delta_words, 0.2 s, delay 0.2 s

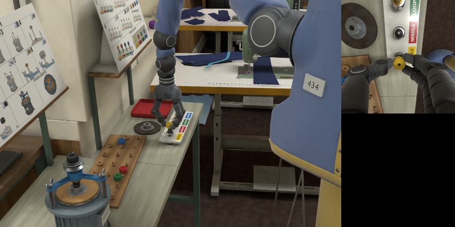R -41 857 1664, 0 100 1, 95 0 -30, 17, tips 0 -21 176, 15 19 178, -15 19 178. Base. Camera 936, -2 44 90, 100 4 0

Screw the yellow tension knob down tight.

R right 1 up 1 away 1 cw 46 close 15t500524489i500483493m500482493 B500500500
